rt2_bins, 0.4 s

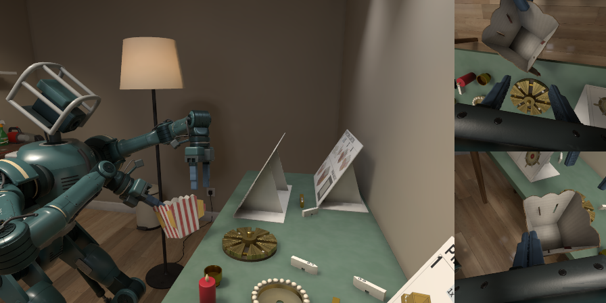R 434 -28 910, 61 46 -64, 79 -43 45, 1. L 561 9 981, 6 -22 -97, 16 96 -21, 66. Base. Camera 869 -835 1291, -24 94 -22, 97 25 -1

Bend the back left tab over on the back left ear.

0 127 128 128 128 126 128 255 130 126 129 130 123 120 102 128 128 128
